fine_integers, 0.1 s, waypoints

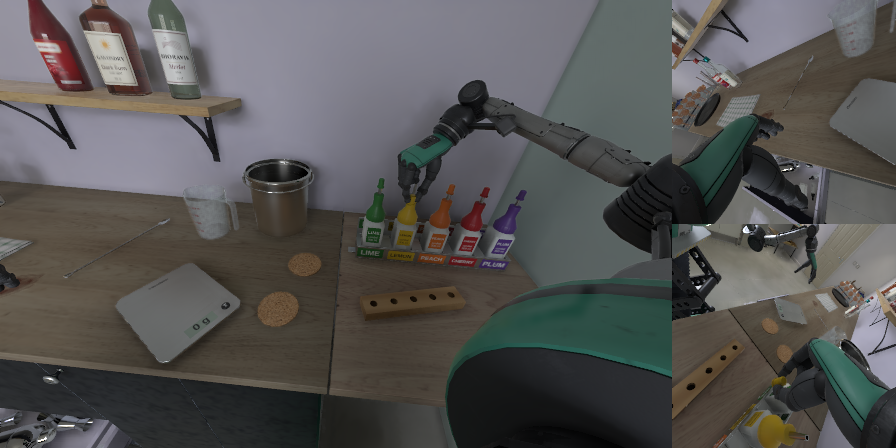R 406 -489 234, -1 1 -100, 30 95 0, 3, tips 15 33 124, 16 58 125, 7 45 63, -10 42 56, -22 42 51. L 571 207 154, 0 0 -100, -100 0 0, 96, tips 15 12 123, 21 -106 124, 4 -106 125, -13 -107 122, -28 -104 102. Base. Head -36 29. Camera 121 -53 474, 66 -51 -56, -58 -81 6
40631,-48870,23380,-4714,-30939,-103,339,1538,3311,12416,1587,5763,12515,678,4537,6277,-974,4240,5602,-2193,4151,5092,57150,20692,15360,22217,-22206,-26,9600,1505,1198,12309,2111,-10565,12424,402,-10619,12530,-1255,-10689,12154,-2815,-10438,10222,0,0,0,-6227,5038

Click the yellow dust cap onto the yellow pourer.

43782,-53933,27691,-4070,-31115,-91,0,1603,4095,12211,1690,5064,12300,672,4480,6333,-985,4217,5608,-2144,4116,5093,57154,20738,15340,22220,-22207,-4,9600,1502,1196,12309,2112,-10564,12424,401,-10618,12530,-1257,-10692,12154,-2816,-10437,10223,18,-4,7,-6059,5163
